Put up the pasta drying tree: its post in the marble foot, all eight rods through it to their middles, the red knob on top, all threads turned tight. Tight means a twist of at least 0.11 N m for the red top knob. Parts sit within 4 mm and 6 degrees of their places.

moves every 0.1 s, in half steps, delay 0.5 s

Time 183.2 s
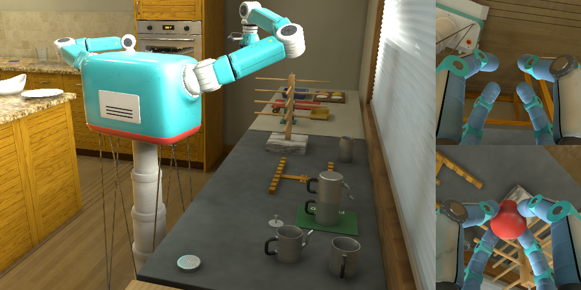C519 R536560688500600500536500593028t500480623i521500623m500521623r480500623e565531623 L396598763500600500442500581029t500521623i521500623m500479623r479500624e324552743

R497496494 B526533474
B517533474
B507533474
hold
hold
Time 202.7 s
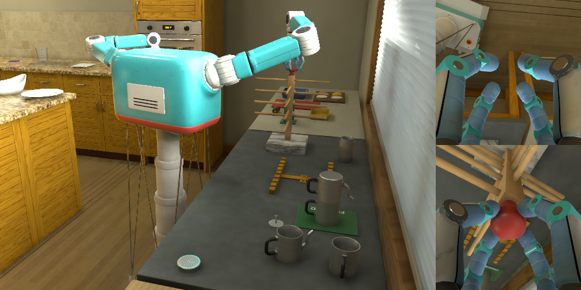C519 R586570721499600499579500438027t500480623i520500623m500521623r479500623e584534651 L419598796500600500446500584029t500521623i521500623m500479623r479500624e348552782

R499498499500608500500
R499498499500608500500
R499498499500608500500
R499498499500608500500e496488498
R499498499499608499500
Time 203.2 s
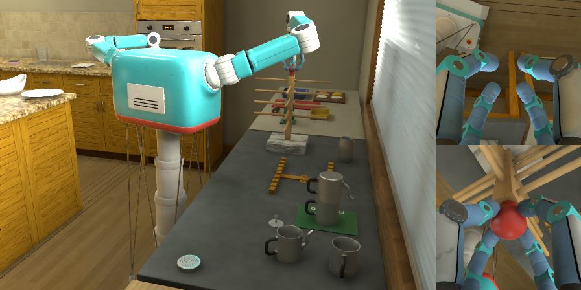C519 R586570721500600499488499401027t500480623i520500623m500521622r479500623e583531650 L419598796500600500446500584029t500521623i521500623m500479623r479500624e348552782

R499498499499608499500
R499498499500608500500
R500498497500608500500
R500498497500608500500e493486498
R499498499500608500500
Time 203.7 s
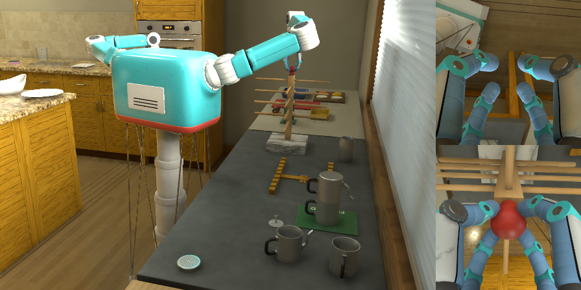C519 R586570721499600499408499460027t500480623i520500623m500521622r479500623e583529650 L419598796500600500446500584029t500521623i521500623m500479623r479500624e348552782

R499498499500608500500
R499498499500604500500t500509496i487500494m500487495r514500494
R500498500500570500500t500504499i494500498m500495498r506500498
Rt500499500i501500500m500501500r499500500
R499498499500500500500t500498500i502500500m500502500r498500500
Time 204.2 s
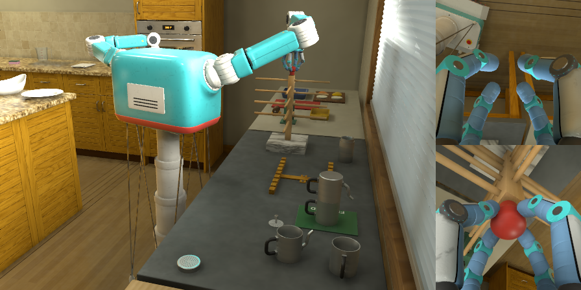C519 R586570721500600499418500557027t500480623i520500623m500521622r479500623e581526650 L419598796500600500446500584029t500521623i521500623m500479623r479500624e348552782

R500500497500488500500t500497500i503500500m500503500r497500500
R500500497500456500500t500497500
R499498499500418500500i502500500m500502500r498500500
R499496499500398500500
R499496499500394500500i501500500r499500500e503506500
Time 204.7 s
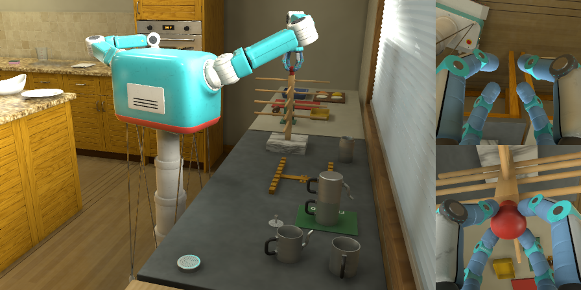C519 R586570721499600499466501594030t500478623i522500623m500522623r478500623e581525650 L419598796500600500446500584029t500521623i521500623m500479623r479500624e348552782

R499496499500394500500i501500500r499500500
R499496499500394500500t500499500
R499498499500394500500i501500500
R500498500500394500500m500501500
R499498499500394500500e501504499
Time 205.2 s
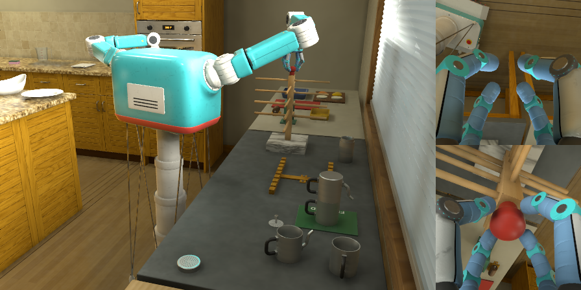C519 R586570721499600499417500555036t500475623i524500623m500525623r475500623e581527650 L419598796500600500446500584029t500521623i521500623m500479623r479500624e348552782

R499496499500394500500
R500496497500392500500
R500498497500394500500
R499498499500394500500
R499498499500394500500
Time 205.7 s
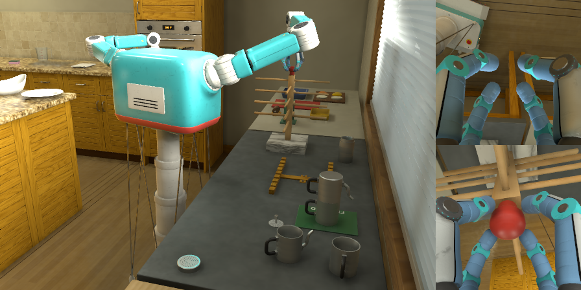C519 R586570721500600499409499459038t500474623i526500623m500525623r475500623e583529650 L419598796500600500446500584029t500521623i521500623m500479623r479500624e348552782

R499498499500394500500e501504501
R499498499500394500500
R499496499500394500500
R500498497499392501500
R500496500499392501500
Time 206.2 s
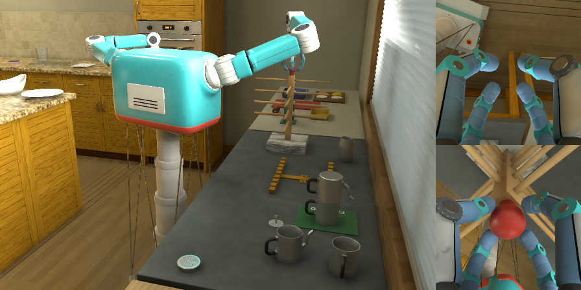C519 R586570721500600499487499401038t500474623i526500623m500526623r475500623e583531650 L419598796500600500446500584029t500521623i521500623m500479623r479500624e348552782

R500498500500394500500e501504501
R499498499500396500500
R499496496500394500500
R500496497500392500500
R500498500500394500500
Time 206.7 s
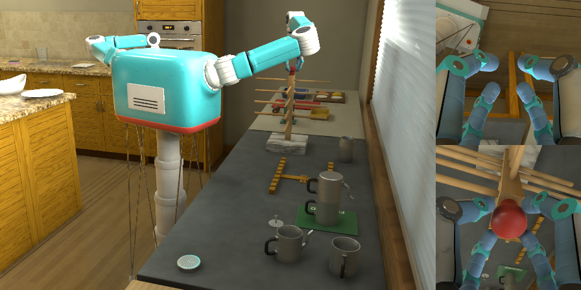C519 R586570721500600498577499437038t500474623i526500623m500526623r475500623e584533651 L419598796500600500446500584029t500521623i521500623m500479623r479500624e348552782

R499498499499394501500
R499496499500394500500t500503500i497500500m500498500r503500500e501502501
R499498499500394500500t500505500i495500500m500496500r505500500
R499498499500396500500t500505500i495500500m500496500r505500500
R499498499500426500500t500505500i495500500m500495500r505500500
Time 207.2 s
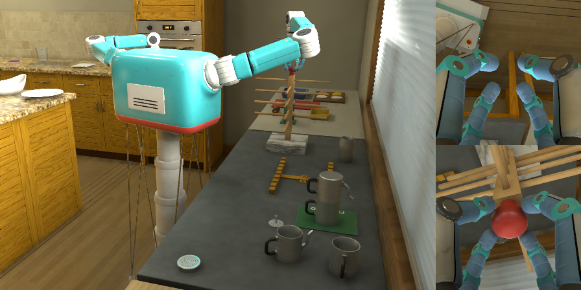C519 R587570721500600499595500532038t500474623i526500623m500526623r475500623e585536651 L419598796500600500446500584029t500521623i521500623m500479623r479500624e348552782

R500496500500466500500t500505500i499500500m500498500r501500500
R499498499500490500500t500503498i494500497m500495498r506500497
Rt500507496i487500494m500489495r512500494
Rt500511494i482500491m500483492r518500491
Ri483500492r517500492
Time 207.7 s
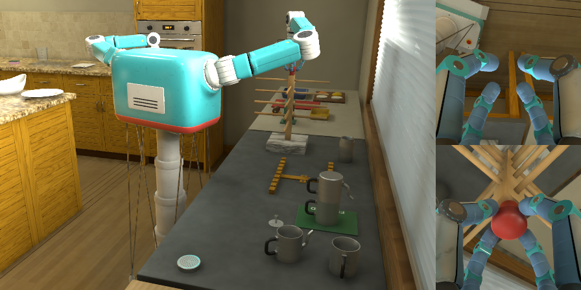C519 R586570721500600499527501596031t500479623i522500624m500523623r478500624e585537652 L419598796500600500446500584029t500521623i521500623m500479623r479500624e348552782

R499496499500502500500
R499496499500536500500
R499496499500580500500
R499496499500604500500e496488496
R499496499500608500500
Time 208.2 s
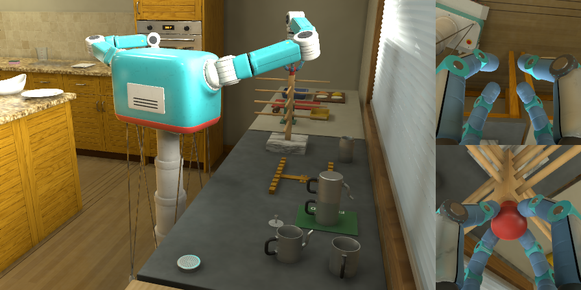C519 R586570721500600499519501598028t500480623i521500623m500522623r480500623e586538652 L419598796500600500446500584029t500521623i521500623m500479623r479500624e348552782

R499496499500608500500
R500496497501608499500
R500496497501608499500
R499498499500608500500
R499498499500608500500e496488498
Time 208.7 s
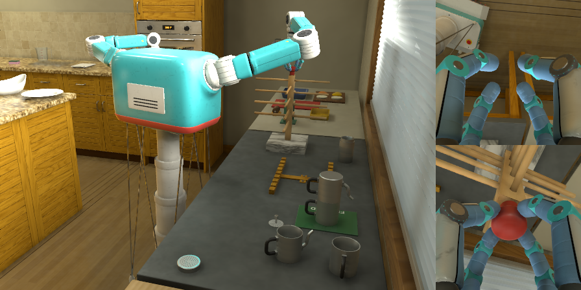C519 R586570721500600499572501570028t500480623i521500623m500522622r480500623e585537652 L419598796500600500446500584029t500521623i521500623m500479623r479500624e348552782

R499496499500608500500
R500496497501608499500
R500498497501608499500
R499498499500608500500
R499498499500608500500e496488498
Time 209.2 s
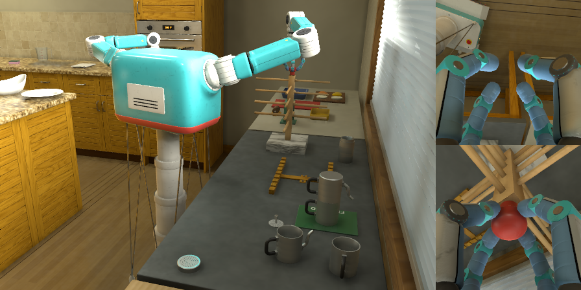C519 R586570721500600499597500475028t500480623i521500623m500522622r480500623e585535651 L419598796500600500446500584029t500521623i521500623m500479623r479500624e348552782

R499498499500608500500
R499498499500608500500
R499498499500610500500
R499498499500608500500
R499498499500608500500e494486497
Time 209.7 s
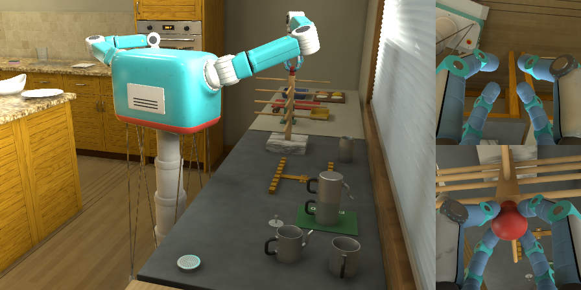C519 R586570721499600499529499404028t500480623i521500623m500522622r480500623e584533651 L419598796500600500446500584029t500521623i521500623m500479623r479500624e348552782

R499498499500608500500
R499498499499608499500
R499498499499608499500
R499498499500608500500
R499498499500608500500
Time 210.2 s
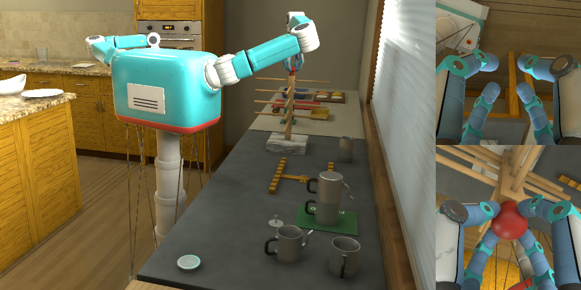C519 R586570721499600499433499426028t500480622i521500623m500522622r480500623e583531650 L419598796500600500446500584029t500521623i521500623m500479623r479500624e348552782

R499498499500608500500
R499498499500608500500e493486498
R499498499500608500500
R499498499500606500500t500509496i486500494m500486494r514500494
R499498499500570500500t500504499i494500498m500494498r506500498
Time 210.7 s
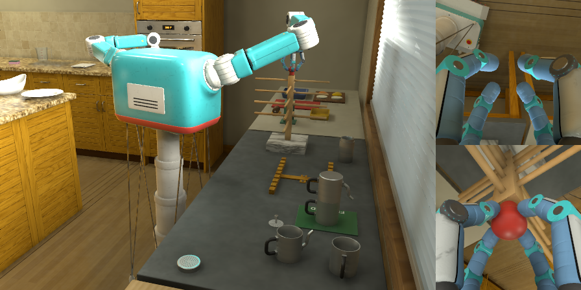C519 R586570721499600499402500519028t500480623i521500623m500522622r480500623e582528650 L419598796500600500446500584029t500521623i521500623m500479623r479500624e348552782

R500498497500526500500t500499500i501500500m500501500r499500500
R499498499500500500500t500498500i502500500m500502500r498500500
R499498499500490500500t500497500i503500500m500503500r497500500
R500498500500456500500
R501498499500418500500
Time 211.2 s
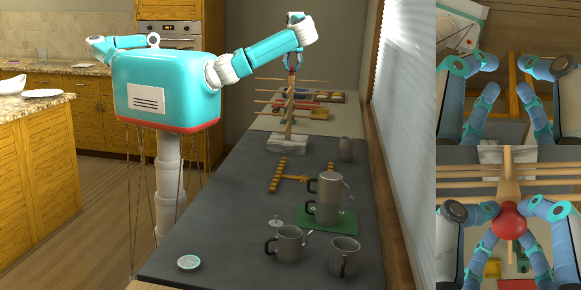C519 R586570721499600499462501592028t500480623i521500623m500522623r480500623e581525649 L419598796500600500446500584029t500521623i521500623m500479623r479500624e348552782

R500498497500398500500m500499500
R499496499500394500500t500498500i501500500m500499500r499500500
R499496499500394500500m500501500e501502499
R499498499500394500500i501500500m500501500r499500500
R499498499500394500500t500499500r499500500
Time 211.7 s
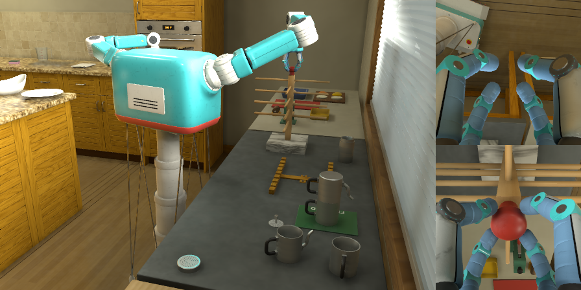C519 R586570721499600499445500583034t500477623i524500623m500525623r476500623e581526650 L419598796500600500446500584029t500521623i521500623m500479623r479500624e348552782

R499498499500392500500
R499496499500394500500
R499496499500394500500
R499498499500394500500
R500498497500394500500e501504499
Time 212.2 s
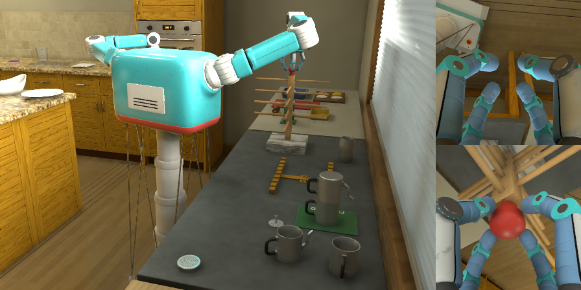C519 R586570721499600499400499498037t500475623i525500623m500525623r475500623e582528650 L419598796500600500446500584029t500521623i521500623m500479623r479500624e348552782

R499498499501394501500
R499496499501392501500
R500498497500394500500
R500498500500394500500
R499496499500394500500
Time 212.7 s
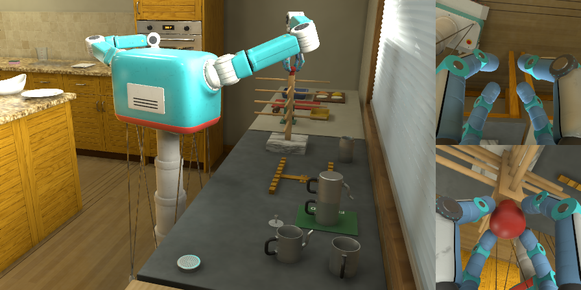C519 R586570721500600498448499414037t500475623i525500623m500525623r475500623e583531650 L419598796500600500446500584029t500521623i521500623m500479623r479500624e348552782

R499496499500394500500e500500500
R500498497500394500500
R499496499500394500500
R499498499500394500500
R500498500500392500500
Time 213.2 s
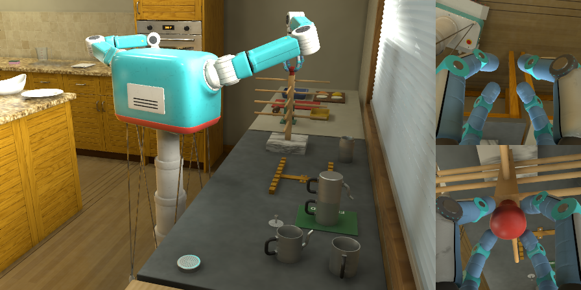C519 R586570721499600499546499411037t500475623i525500623m500525623r475500623e584533651 L419598796500600500446500584029t500521623i521500623m500479623r479500624e348552782

R500498497500394500500
R499496499500394500500
R499496499500394500500e501504501
R499498499500394500500t500502500i498500500m500498500r502500500
R500498497500394500500t500505500i495500500m500496500r505500500
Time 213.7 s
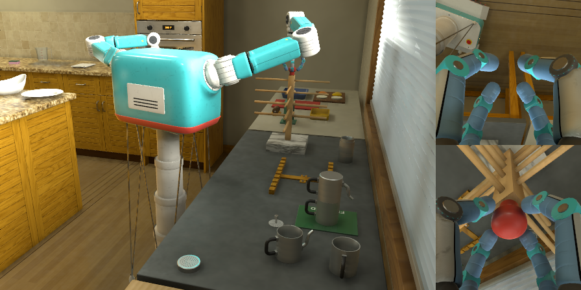C519 R586570721500600499600500492037t500475623i525500623m500525623r475500623e584535651 L419598796500600500446500584029t500521623i521500623m500479623r479500624e348552782

R500498497500396500500
R500496500500426500500t500505500i495500500m500496500r505500500
R497498500500466500500t500505500i499500500m500501500r505500500
Rt500503499i494500498m500495498r506500498
Rt500507496i488500494m500488495r512500494
